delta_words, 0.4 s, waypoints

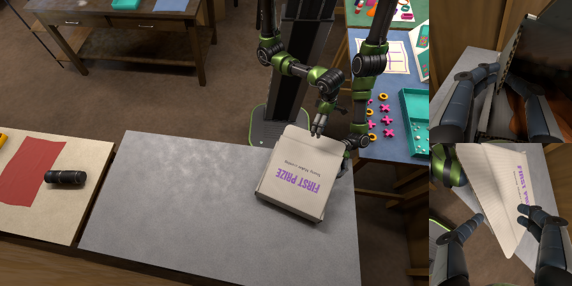R 370 927 531, -17 79 -59, -58 -57 -58, 58, tips 0 -38 146, 12 37 147, -12 37 146. L 440 1052 381, -41 1 -91, -90 -15 40, 0, tips 0 6 144, 12 -8 146, -12 -11 147. Base. Camera 1943, -8 88 47, 100 9 0

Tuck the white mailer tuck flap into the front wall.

R left 10 down 4 near 6 tipnear 1 open 1t500500500i500500500m500501500 L down 1 tipaway 0t500494498i500502499m500516492 B501500500
